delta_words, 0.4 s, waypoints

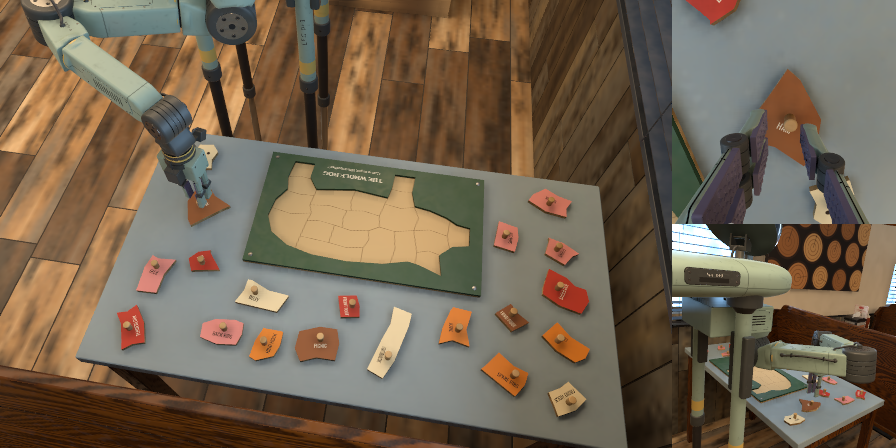R -313 994 676, 0 100 0, -93 0 36, 28. Base. Camera 1069, 0 86 51, 100 0 0

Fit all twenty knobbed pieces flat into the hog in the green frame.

R left 5 down 23 away 8 tipaway 0 B500500500
